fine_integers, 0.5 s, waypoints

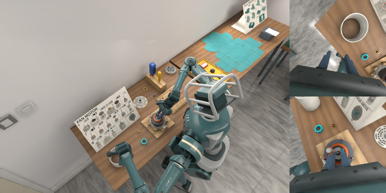R 348 13 884, 28 48 -83, 87 -50 0, 18. L 320 414 961, 0 0 -100, 39 -92 0, 43. Base. Camera -11 625 2147, 35 -46 -82, -83 -56 -4
34778,1287,88411,-23883,-13893,-7201,1805,32032,41387,96057,-30780,-6213,24,4274,0,0,0

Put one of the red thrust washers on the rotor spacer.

34916,58,99183,-23889,-14017,-7073,3105,32018,41392,96059,-30782,-6215,20,4274,-7,-4,0
